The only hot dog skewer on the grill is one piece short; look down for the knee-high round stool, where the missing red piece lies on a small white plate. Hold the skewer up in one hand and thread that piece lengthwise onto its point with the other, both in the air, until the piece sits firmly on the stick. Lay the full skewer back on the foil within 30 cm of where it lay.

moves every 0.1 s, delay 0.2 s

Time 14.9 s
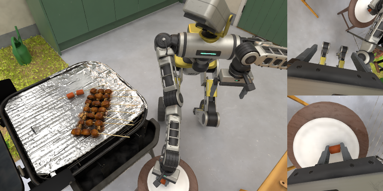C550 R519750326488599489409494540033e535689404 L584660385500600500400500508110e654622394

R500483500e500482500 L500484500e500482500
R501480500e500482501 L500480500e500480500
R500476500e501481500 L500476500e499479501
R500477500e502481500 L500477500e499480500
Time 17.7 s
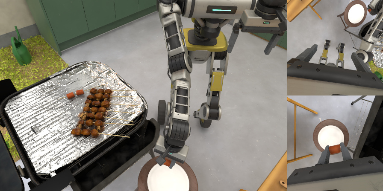C550 R519691326488599488409494540033e535630404 L584601385500600500400500509110e653563394

R500497500e500495500 Le500496499
R500499500
hold
hold
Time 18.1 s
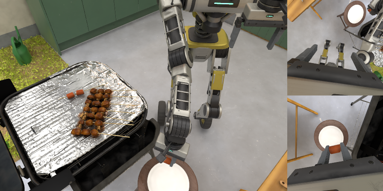C550 R519689326488599489409494540033e535627404 L584599385500600500400500508110e654561394

hold
R504494502497496499500 L498501497501501501460
R507489505493493497500e518524519 L496503494501502502460
R510486508490491496500e517529524 L495505493501503503460
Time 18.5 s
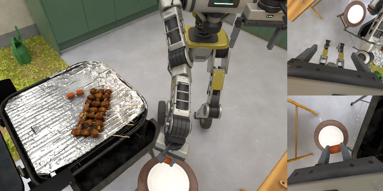C550 R520687327489598486408495538033e537629405 L584599384500600501400499509095e654561394

R512483509489489495500e513527525 L494505492501503504476
R514481509488488495500e509524524 L493506491502504505500
R513481509488488495500e505521522 L492507490502504505500
R513481509488488495500e501519520 L491507489502504505500
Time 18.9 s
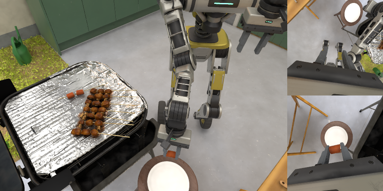C550 R525680330499595469403507522033e543641416 L581601381494600503401493514046e653564392

R514481509488488495500e498518519 L491508489502504505500
R513480509488488495500e495516518 L491508488502505505500
R513480509488488495500e492515516 L492507488502505505500
R513480510488488495500e490514516 L492507489502505505500
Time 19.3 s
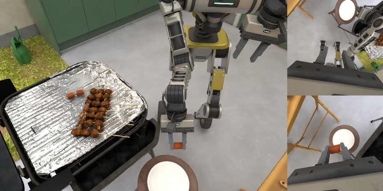C550 R531671334513587452401516502033e543649425 L577605375487599508403485520046e652568390

R514480510488488494500e488513515 L491508489502504506500
R514480510488488494500e487512514 L491508488503504506500
R513480510488488495500e486511513 L492508488503505505500
R514479511488488495500e484510513 L491508489502505505500
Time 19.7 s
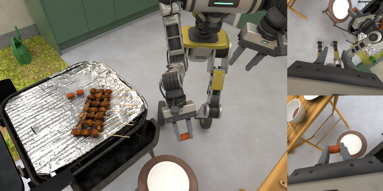C550 R537662339530575441405522480033e538655432 L573608370479597513406476526046e650573389

R514480511488488494500e483508512 L491507489502504505500
R514480511488488494500e484507511 L492507488502504505500
R514479511488488495500e489505509 L492508488502504505500
R514479512488488495500 L492507489502504505500
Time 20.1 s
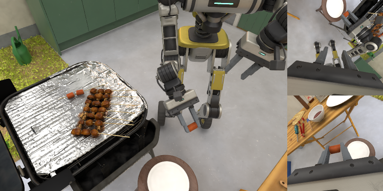C550 R544653344546560435412523458033e531659438 L569611365473594518411468532046e647577387

R513479512488488495500 L493506490502504505500
R513480512488488495500 L493506492502504505500
R514479512488487494500 L494505493501503504500
R514479513488487494500 L496504494501502503500
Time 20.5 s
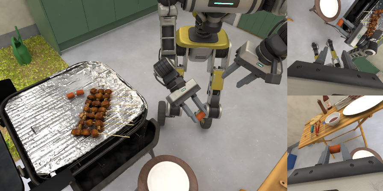C550 R550643349562545436423519439033e530661442 L566615361467591524416460536046e643581386

R513479513488488495500 L496503494501502502500
R513479513489489495500e503500501 L497503495501502502500
R512481512489489495500e504500500 L497503496
R510484510491491496500 L498503497500501502500
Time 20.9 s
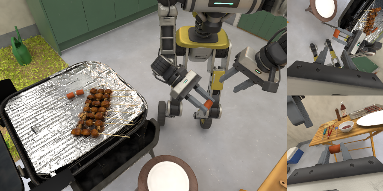C550 R556634355577528442437512423033e530661443 L564616358464590527419456538046e641583385

R507488508493493497500 L498502497
R505492505495495498500 L499501497501501501500
R503495503497497499500
R502497502499498499500 L499501499
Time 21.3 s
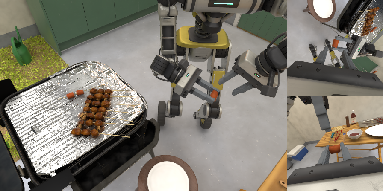C550 R560629359584518449447505415033e530661443 L563617357463589528420454539046e639584385

hold
hold
hold
L495511504500500500496
L490522507
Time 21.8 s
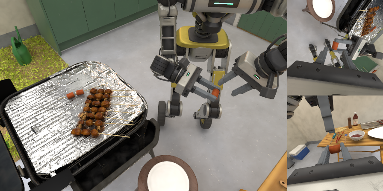C550 R560628359585517450449505414033e530661443 L563617357463589528420454539046e639584385

R500500500 L489525507500500500496
L490521507
L492516506500500501495
L495512504
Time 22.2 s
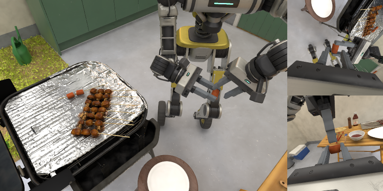C550 R560628359585517450449505414033e530661443 L559626360463589528420454539038e638589385

L498507502500500500500
L499502501
hold
L500500500500500500496
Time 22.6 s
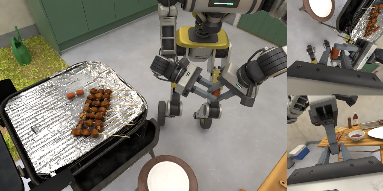C550 R560628359585517450449505414033e530661443 L557630361463588528420454539033e638591385

hold
L500500500500500500496
hold
L500500500500500500496
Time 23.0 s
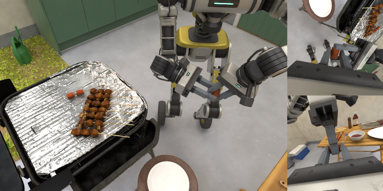C550 R560628359585517450449505414033e530661443 L557630361463588528420454539025e638591385

hold
L500499500500500500496
hold
L500499500500500500496
hold
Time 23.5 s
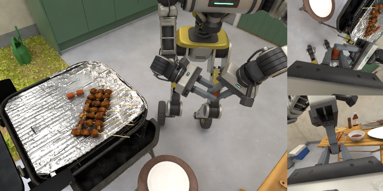C550 R560628359585517450449505414034e530661443 L557630361463588528420454539021e638591385

L500500500500500500506
hold
hold
R500500500500500500522
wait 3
R493499504
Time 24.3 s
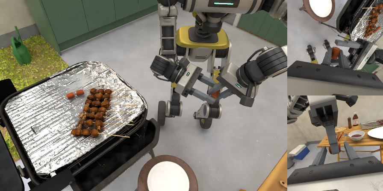C550 R560628359585517450449505414056e530661443 L557630361463588528420454539021e638591385

R481496511
R468495517501502500500 L500500500500500500506
R459497521504504500500e483503509
R458500520507507500500e485503511 L499499500
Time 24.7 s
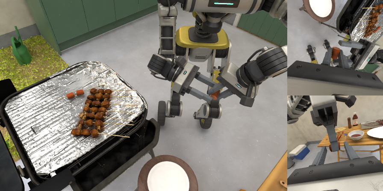C550 R554627363585517449448505415056e526662445 L557630361463588528420454539021e638591385

R464504516511511500500e487503512 L498499499499498501500
R469508512513513500500e490503512 L496499498499497502500
R471509510513513500500e492502511 L495499497499496503500
R472509509513513500500e491502510 L493499497499494504500
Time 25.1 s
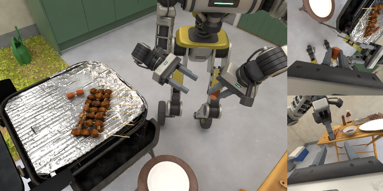C550 R537627371577524441437516424056e520664450 L557630361461588527420454538021e638591385

R473509509513513500500e481502514 L492498496499493505500
R473509510513513500500e476501516 L491498495499492506500
R472509510512513500500 L489497494498490507500
R473509510512513500500e482498512 L488497494498489507500
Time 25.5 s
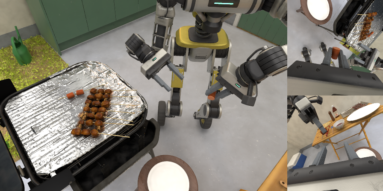C550 R525631375564536433423530443056e513664456 L553629359454586522420449531021e640593385

R473509511513513500500e476497515 L488497494498489507500
R472509511513513500500e472495516 L488497493498490507500
R472509511513513500500e471493516 L488497493498490507500
R472509511513513500500e472491517 L488497494498489508500
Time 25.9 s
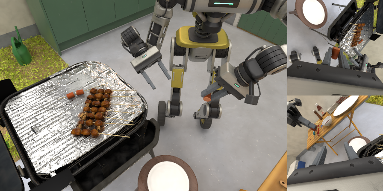C550 R513635380550550429414539466056e503663463 L548628357442581511422441520021e643594385

R472509511512513500500e473489517 L488497494498489508500
R473509512512513500500e473488516 L489497493498489507500
R473509512513513500500e473486515 L488497493498489507500
R472508512513513500500e474484515 L488496493498489507500
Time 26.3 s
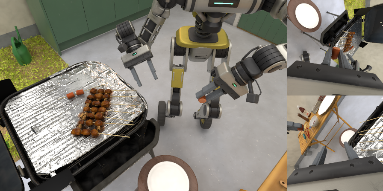C550 R500639385536563431410543492056e491658470 L543627354432574498427433509021e645596385

R472509513513513500500e472481517 L489496493498489507500
R473509513513513500500e471478518 L489497493498489507500
R473508513513513500500e475479515 L489496493498489507500
R473508513512513500500e478478513 L490496494498490507500
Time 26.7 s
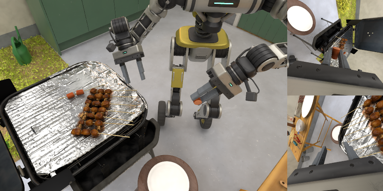C550 R488643391523576440412542520056e479650478 L537626351426566484433425499021e645596386

R473509513513513500500e479478511 L490497494498490507500
R473508513513513500500e480476510 L491498494498491506500
R473508514513513500500e482477509 L493498495499492505500e496499499
R474508514513513500500e483476508 L494497496499494505500
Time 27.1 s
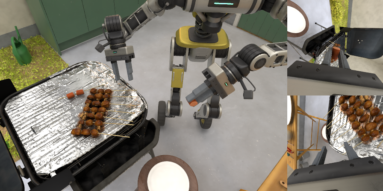C550 R476647397513587452418537545056e469640483 L533624348424557470443419491021e644596385

R474508514513513500500e484476506 L495497496499495504500
R473507514512513500500e484474506 L496498497499495503500
R473507514512513500500e487478503 L496499498499496502500
R474507514513513500500e489479500 L497499499500497502500
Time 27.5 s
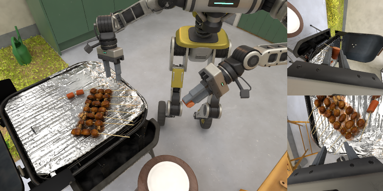C550 R464651404505595469430526567056e462629486 L530623346423552462449415487021e642597385

R475507514513513501500e488476499
R476507514512513501500e490480498
R478506513511511500500
R483505510509509500500
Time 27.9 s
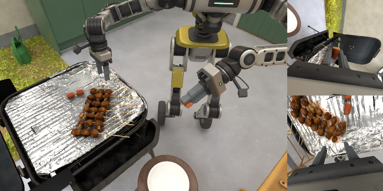C550 R453654410500599487445511583056e457620486 L529623346423550459451414486021e641598385

R488503507507507500500e495488496
R493501504504504500500e496489499
R497501502e498493501
Re499496501
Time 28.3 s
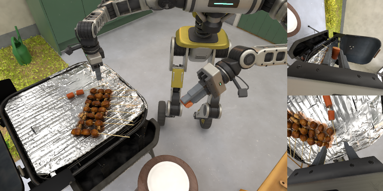C550 R446656414500600500457500590056e455615485 L529622346423550459451414486021e641598385

R499500500
hold
hold
hold
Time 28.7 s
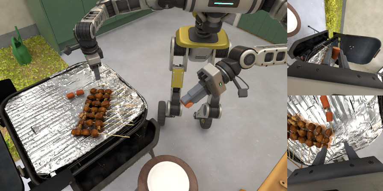C550 R445656414500600500457500590056e455614485 L529623346423550459451414486021e641598385

R503510501500500500462
R506520502
R507525502
R506525502500499500500
R504523501
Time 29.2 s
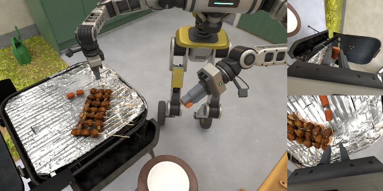C550 R447662415500600500457500590018e456616486 L529623346423550459451414486021e641598385

R502520501
R501516500
R500513500e500499501
R500510500
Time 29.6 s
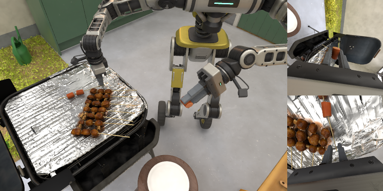C550 R449671415500600500456500590018e457618487 L529623346423550459451414486021e641598385

R500508501
R500505500
hold
hold
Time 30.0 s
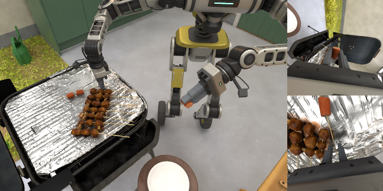C550 R448676416500600500456500590018e457618487 L529623346423550459451414486021e641598385

R500499500500500500482
hold
hold
hold
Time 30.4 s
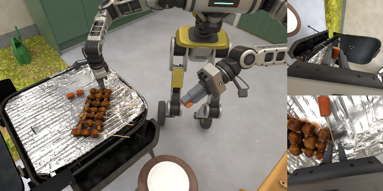C550 R448676415500600500456500590003e457618487 L529623346423550459451414486021e641598385

hold
hold
R500490500 L500500499499500500500
R500478500
R502467499500499500500
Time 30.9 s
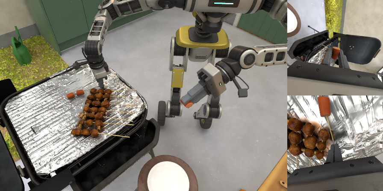C550 R448674416500600500456500590001e457618487 L529623345423550459451414486021e641598385

R505460499500496500500 L500500501499500499500
R511463499500490500500
R518471499500485500500 L500499500
R521479499500483500500
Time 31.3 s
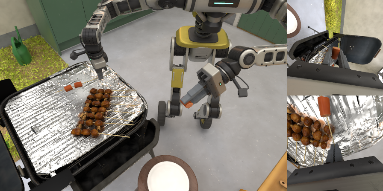C550 R451658415500600500450500586001e456616486 L529623346424550459451414487021e641598385

R521484498500482500500
R521486498500482500500 L500500500499500500500
R521486498500483500500
R521486498500483500500
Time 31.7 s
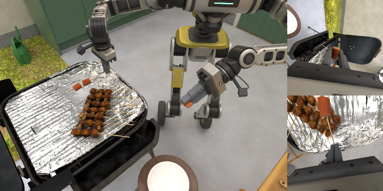C550 R461650414500600500428500569001e455613484 L529622345424550458451414488021e641598385

R521487499501482500500 L500499500500500499500
R521487499500482500500
R521486498500483500500
R521485498500483500500
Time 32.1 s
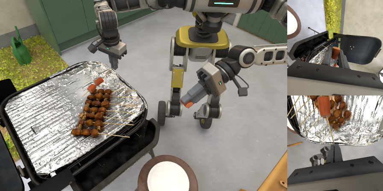C550 R470644414499600500412500547001e453609481 L529622345424550458450414488021e641598385

R521486498500482499500
R521486498500482499500
R521486498500483500500
R522486498500483500500
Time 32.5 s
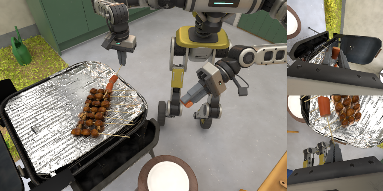C550 R479638413500600500402500522001e451602476 L529622345424550458450414488021e641598385

R522486498500482500500
R521486498500482500500
R521486499500483499500
R521486499500483499500
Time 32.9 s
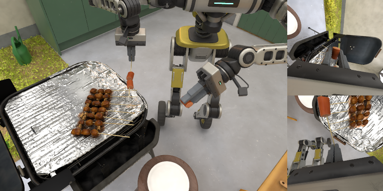C550 R489631412499600500400499494001e450590470 L529622345424550458450414488021e641598385

R521486497499482500500e503475486
R523486493499482500500
R524487489500484499500
R521491483500490499500
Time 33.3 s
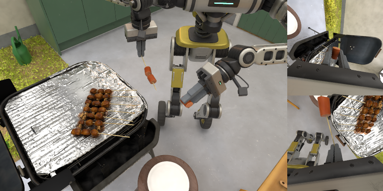C550 R499625410499600500406499467001e451578464 L529622345424550458450414488021e641598385

R516496479500496500500
R510499481
R506500487
R502500494499500499500
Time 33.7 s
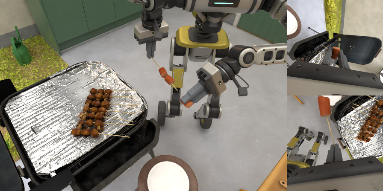C550 R506623402499600500409499458001e456565454 L529622345424550458450414488021e641598385

R500499498
R500499499
hold
hold
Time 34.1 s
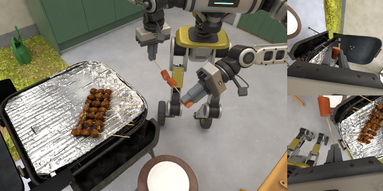C550 R507623400500600500409500458001e457564453 L529622346424550458450414488021e641598385

hold
L499500504
L498499508
L497499509
L497500508
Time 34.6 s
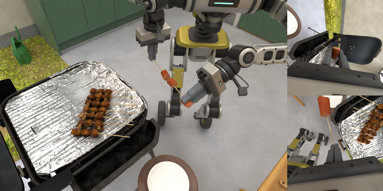C550 R507623400500600500409500458001e457564453 L529622347424550458450414488021e641598385

L497500506
L497500505
L498500505
L498500504
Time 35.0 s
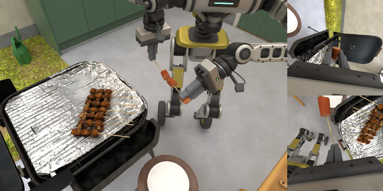C550 R507623400500600500409500458001e457564453 L528622350424550458450414488021e640598385

R500500500
hold
L500500500
hold
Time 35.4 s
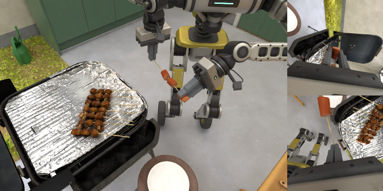C550 R507623400500600500409500458001e457564453 L527622351424550458450414488021e640599385

L500500501
L498500505
L496500509
L495500510
L495500510
L496500508
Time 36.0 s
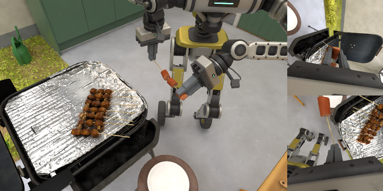C550 R507623401500600500409500458001e457564453 L526622354424550458450414488021e639599385

L497500507
L497500506
L497500506
L496500507
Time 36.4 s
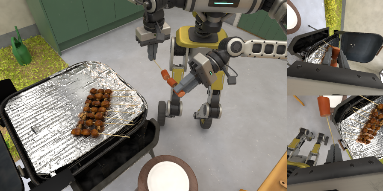C550 R507623401500600500409500458001e457564453 L525622356425550457450414488021e638600385

L496500508
hold
L496499507500502501500
hold
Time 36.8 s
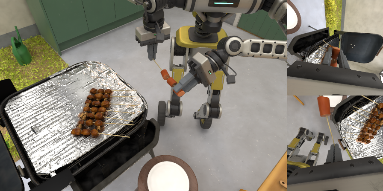C550 R506623401500600500409500458001e457565453 L525622357425550457450415488021e638600385

hold
L495499509500502500534
L494499511
L497500506
